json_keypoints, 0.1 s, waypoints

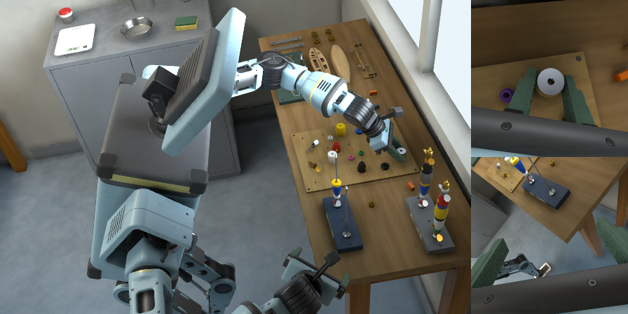R 419 -277 1071, 27 75 -60, 83 -50 -26, 110. L 705 223 895, 60 -14 -78, -25 -97 -2, 31. Base. Camera 392 -972 2126, -12 71 -70, 99 1 -15
{"right": {"points": [386.4, -366.8, 1142.9, 364.8, -244.0, 1087.3, 472.2, -309.1, 1053.9]}, "left": {"points": [632.3, 240.1, 989.2, 698.3, 198.3, 894.6, 711.2, 247.9, 895.6]}, "base": [0.0, 0.0, 0.000]}

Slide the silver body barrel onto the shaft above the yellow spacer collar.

{"right": {"points": [386.2, -367.2, 1142.7, 365.1, -244.5, 1086.8, 472.9, -309.6, 1054.5]}, "left": {"points": [631.4, 239.4, 988.7, 698.8, 199.4, 894.7, 710.5, 246.0, 895.6]}, "base": [-0.7, 0.2, 0.000]}
